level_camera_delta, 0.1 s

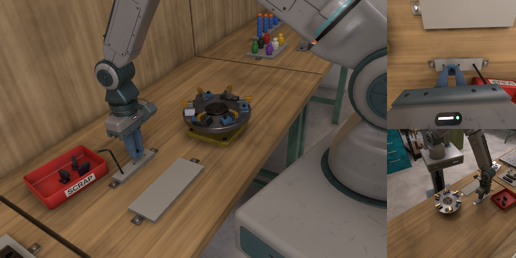R -200 482 652, 1 100 -1, -50 0 -86, 17. Base. Camera 525, -5 55 83, 100 10 0

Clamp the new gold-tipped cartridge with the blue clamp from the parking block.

R501451501500500500483 B500500500
